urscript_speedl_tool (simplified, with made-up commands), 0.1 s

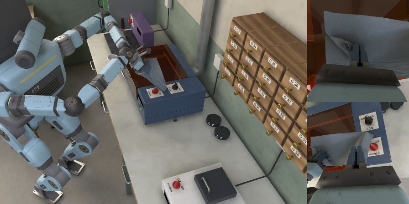R -26 1015 1344, 68 71 20, 28 0 -96, 3. L -55 1126 1541, 67 74 7, 10 0 -99, 2. Camera 2205, 1 69 72, 100 -1 0

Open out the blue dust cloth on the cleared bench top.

right: speedl(in_tool([0.000, -0.001, 0.000, 0.00, 0.00, 0.00]), a=5)
right: rq_move(238)
left: speedl(in_tool([-0.013, -0.005, 0.013, 0.00, 0.00, 0.00]), a=5)
left: rq_move(251)
